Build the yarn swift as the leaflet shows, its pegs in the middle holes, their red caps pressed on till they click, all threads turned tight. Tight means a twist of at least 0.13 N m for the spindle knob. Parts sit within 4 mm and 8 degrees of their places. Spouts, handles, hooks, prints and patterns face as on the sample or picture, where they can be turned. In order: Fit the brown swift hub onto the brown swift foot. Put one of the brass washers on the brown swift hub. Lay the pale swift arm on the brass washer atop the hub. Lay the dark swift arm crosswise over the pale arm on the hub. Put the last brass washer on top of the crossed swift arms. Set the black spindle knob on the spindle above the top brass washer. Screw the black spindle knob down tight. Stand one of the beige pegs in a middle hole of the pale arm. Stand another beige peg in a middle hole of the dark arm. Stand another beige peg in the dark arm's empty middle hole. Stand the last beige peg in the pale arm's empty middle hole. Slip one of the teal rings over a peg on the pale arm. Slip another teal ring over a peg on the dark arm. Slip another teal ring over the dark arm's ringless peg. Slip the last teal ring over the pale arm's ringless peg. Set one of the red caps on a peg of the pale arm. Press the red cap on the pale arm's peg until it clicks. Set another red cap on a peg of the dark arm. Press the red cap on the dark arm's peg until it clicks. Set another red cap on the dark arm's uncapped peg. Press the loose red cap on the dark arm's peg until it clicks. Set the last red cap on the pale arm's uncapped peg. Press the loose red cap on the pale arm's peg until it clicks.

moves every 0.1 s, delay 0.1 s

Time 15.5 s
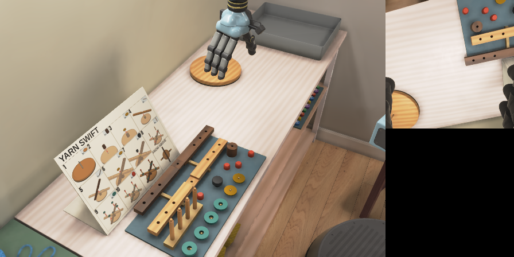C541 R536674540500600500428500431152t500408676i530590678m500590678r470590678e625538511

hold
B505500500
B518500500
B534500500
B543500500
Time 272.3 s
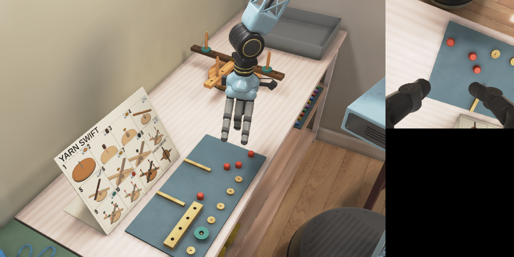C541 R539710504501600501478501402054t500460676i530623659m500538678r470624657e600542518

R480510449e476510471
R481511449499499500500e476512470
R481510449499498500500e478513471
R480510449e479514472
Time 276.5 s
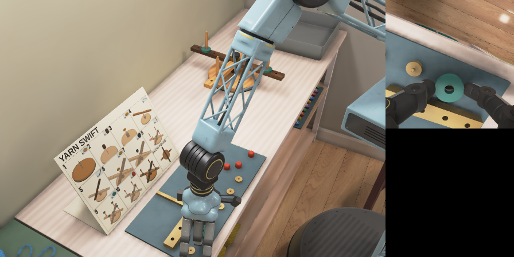C541 R508740422500600500483500402037t500468675i530603673m500528677r470604672e561580465

R504465531500499500500i500495503r500492504
R504473544500498500500
R505481552500496500500
R505484554500494499500
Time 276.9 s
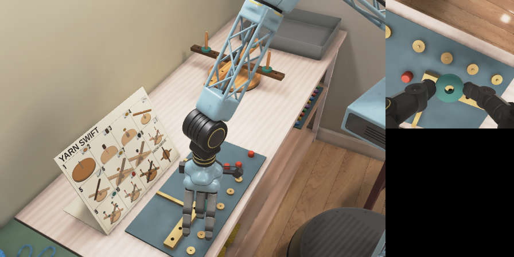C541 R509727437499600500485500401035t500469675i530599675m500528677r470596676e568568476

R506485555500493499500
R506485555500492499500
R505485555500491500500
R505486554500491500500
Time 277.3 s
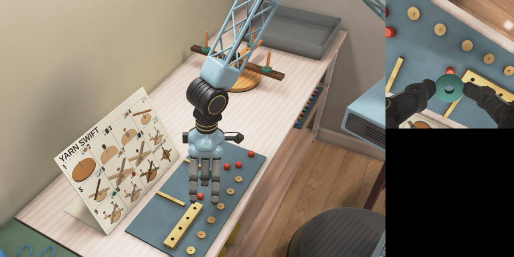C541 R511721460500600500496500400035t500469675i530598675m500528677r470595676e573561493

R505486554501491500500
R505486554501491500500
R505485554500492499500
R506486555500492499500
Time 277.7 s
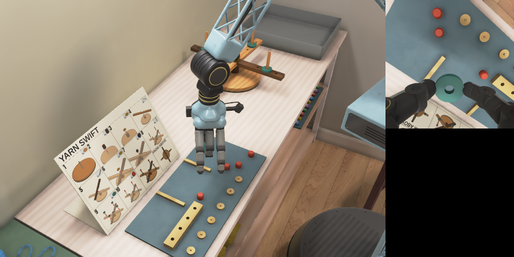C541 R513714483499600500510500401035t500469675i530598675m500528677r470595676e580556509

R505486555500491500500
R505485554500491500500
R505485555500491500500
R505486555500491500500
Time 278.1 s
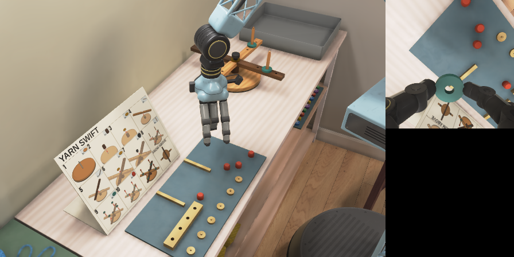C541 R515708507500600500523500403035t500469675i530598675m500528677r470595676e589553525

R505486554501492499500
R505485554501492499500
R505486554500491500500
R505486555500491500500e521499524
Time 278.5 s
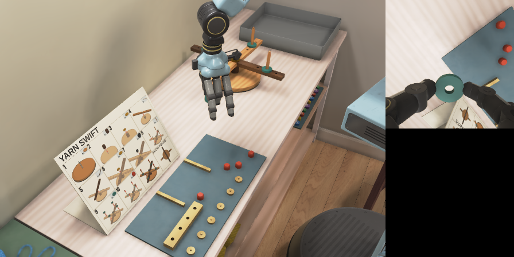C541 R517702530500600500536500407035t500469675i530598675m500528677r470595676e598552539

R506486555500492500500
R505485553500491500500
R505485554501491500500
R506486555501492500500
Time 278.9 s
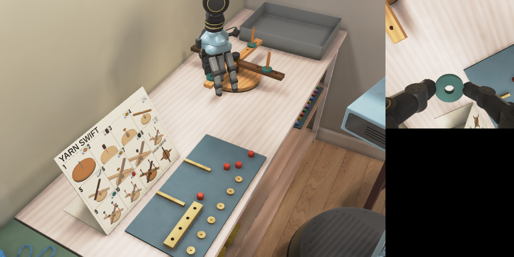C541 R519696553500600500548500413035t500469675i530598675m500528677r470595676e607552550

R505486554500492500500
R505486554500492500500
R505486555501494500500
R505487552501496500500
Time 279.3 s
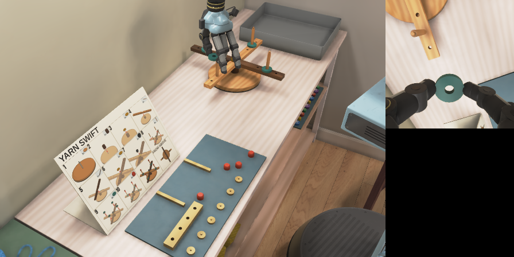C541 R521689577500600500559499419035t500469675i530598675m500528677r470595676e615555560

R504496545500497500500
R504506536
R502512521
R500513508
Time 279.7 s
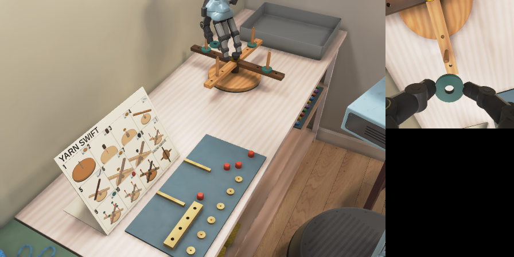C541 R523689595501600499561499421035t500469675i530598675m500528677r470595676e618560567

R500509501
hold
hold
hold
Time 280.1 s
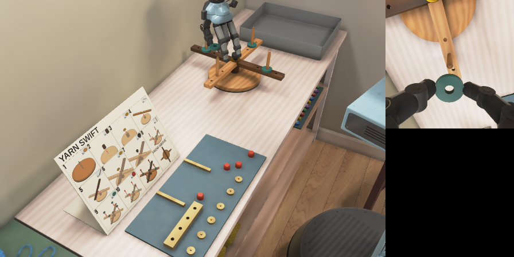C541 R523692596500600500561500421035t500469675i530598675m500528677r470595676e617562569

hold
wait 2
R502505501
R504511503500500499500
R506517506499500499500
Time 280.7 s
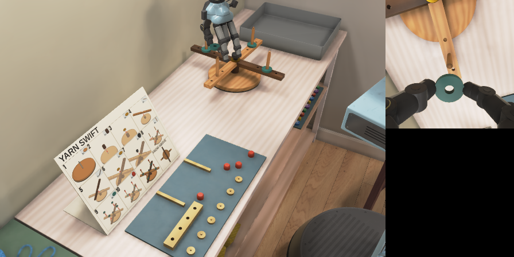C541 R523693596500600500561500421035t500469675i530598675m500528677r470595676e617562569

R506521507499500499500
R506520505499500499500
R503517501
R501514500
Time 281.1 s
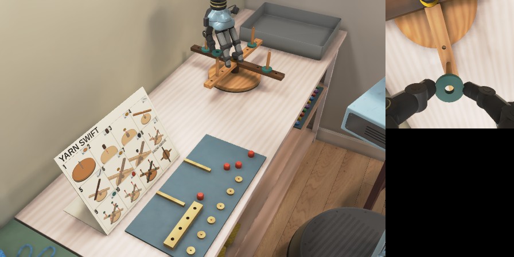C541 R526701598502600498561497421035t500469675i530598675m500528677r470595676e616566572

R500515500
R500518501
R500521501
R501527500
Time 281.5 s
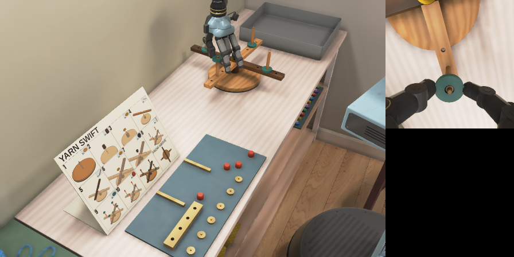C541 R526708598502600498561497421035t500469675i530598675m500528677r470595676e614570574

R501533500
R500531500
R500524500t500509498m500488497
R501515500t500503499m500496499
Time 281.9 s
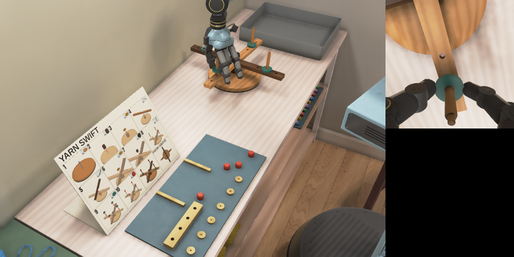C541 R526721598503600498561497421035t500469675i530598675m500528677r470595676e610577577

R501510500t500499500m500501500
hold
Rt500499500
Rt500499500m500500499
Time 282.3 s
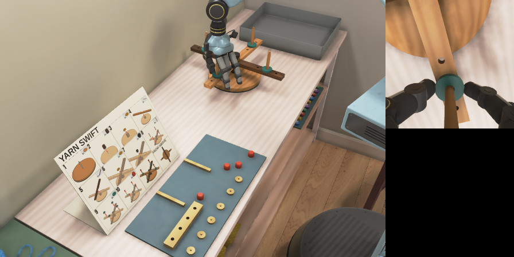C541 R526726599502600498561497421039t500468675i530598675m500530678r470595676e608579578

R500500500t500497500m500502500
Rt500492500i500509495m500507500r500510495
Ri500515491m500507500r500518490
Rt500495500i500519487m500506500r500523486
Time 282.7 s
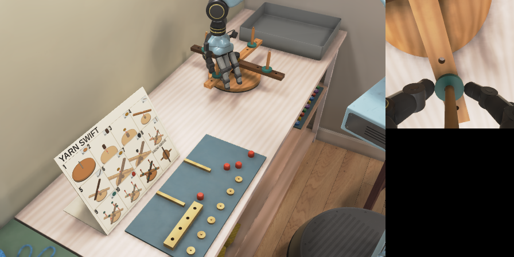C541 R526726598502600499561497421044t500465675i530600675m500532677r470597675e608579578

R500497500i500516488m500502501
R500491500i500512491r500512491
R500481500i500508494r500507494
R501468500
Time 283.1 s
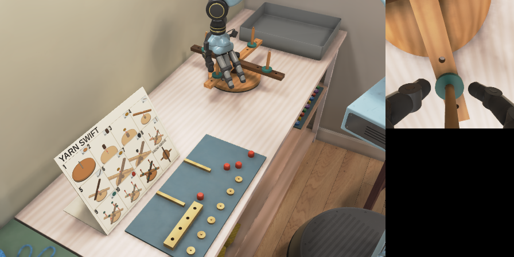C541 R526724599502600499561497421054t500460675i530620661m500537678r470620662e609578578

R501456500i500502498
R500448500r500502498
R500448498
R502453492i500503497r500503497
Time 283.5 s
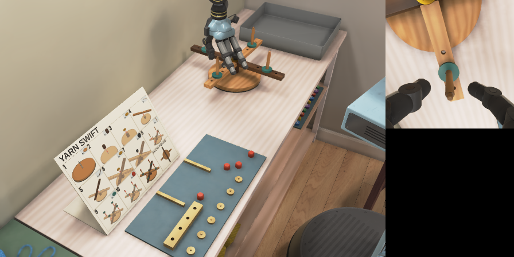C541 R526707599502600499561498421053t500460675i530622659m500537678r470622659e614569574

R505465482500501499500t500502501i500503497m500497500r500502498
R509486467500504499500t500505501m500494500
R512505456500508500500t500509501
R513515452500513500500t500505500i500503497m500494500r500503497
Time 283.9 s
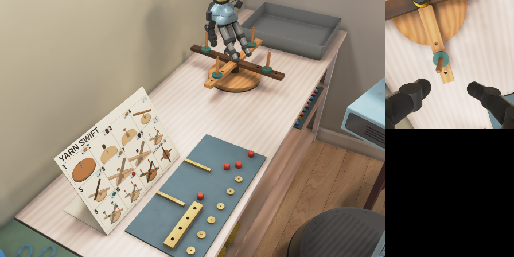C541 R529692591502600499559498420050t500462676i530622660m500535678r470622660e619558567

R513518451500517500500t500506500m500495500
R513520450499519500500t500503499i500503497m500496499r500503497
R514520450499519500500t500501500m500499500
R514520451500519500500t500502499m500498499
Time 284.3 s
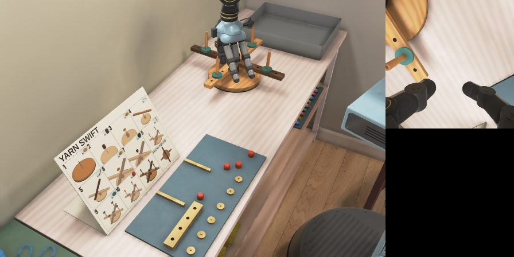C541 R534700570502600499539498408037t500468676i530621660m500528678r470621660e616551557

R514520450500519500500t500505499i500502498m500492498r500502498
R513520450500519500500t500501500i500504496m500499500r500504496
R513519451500519500500t500504499i500503497m500495499r500503497
R513519451500519500500t500499500i500505496m500504501
